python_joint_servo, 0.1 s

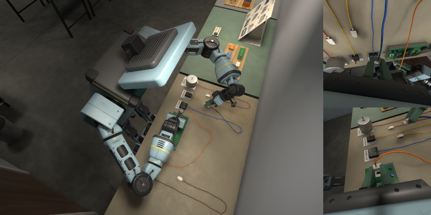R joints 85 35 -90 128 -122 43 4, 322 46 86, 0 75 -66, 100 0 -1, 17. L joints 107 35 -93 83 -62 97 36, 452 170 124, -55 -19 -81, -12 -94 31, 17. Torso joints 434. Base. Camera 456 -445 1081, -23 43 -87, 90 43 -3
right.servo_j([1.482, 0.612, -1.573, 2.235, -2.123, 0.743, 0.076])
right.gripper.move(0.017)
left.servo_j([1.865, 0.609, -1.618, 1.447, -1.076, 1.695, 0.625])
left.gripper.move(0.017)
torso.move(0.434)
base.move(0.000, 0.000, 0.000)

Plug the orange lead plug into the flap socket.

right.servo_j([1.466, 0.610, -1.581, 2.222, -2.140, 0.734, 0.068])
right.gripper.move(0.000)
left.servo_j([1.863, 0.608, -1.619, 1.446, -1.077, 1.694, 0.624])
left.gripper.move(0.000)
